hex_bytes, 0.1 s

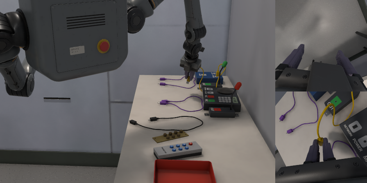R 263 532 1650, 4 88 47, 85 21 -47, 15. L -482 516 1584, 0 100 0, 81 0 59, 94. Base. Camera 1416, 0 35 94, 100 1 0

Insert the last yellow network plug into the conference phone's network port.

8238897F280F89775DEAB800800800800800800000800800800
